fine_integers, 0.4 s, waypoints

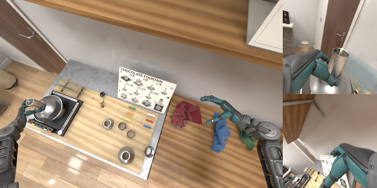R 357 -309 424, -1 94 -34, 100 1 1, 96, tips 15 -12 123, 21 106 124, 4 106 125, -13 107 122. L 436 690 201, 59 -41 -69, -58 -81 -1, 89, tips 21 -13 128, 23 -81 129, 4 -153 102, -17 -139 103. Base. Head 0 68. Camera 217 0 985, 37 0 -93, 0 -100 0
35710,-30894,42445,-14460,-14784,-10262,9600,1497,-1205,12306,2110,10564,12424,396,10632,12533,-1253,10668,12163,43606,68998,20119,25638,-8333,11031,8949,2055,-1264,12757,2302,-8096,12858,420,-15331,10172,-1668,-13918,10272,0,0,0,-19,11901

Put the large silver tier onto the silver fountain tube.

35727,-30900,42454,-14455,-14782,-10264,9600,1492,-1200,12307,2112,10562,12425,393,10631,12533,-1256,10666,12164,43557,69043,17800,25686,-8315,11017,7442,2150,-1967,12773,2279,-7371,12823,421,-15242,10244,-1663,-13917,10275,-5,-20,-6,-47,11903
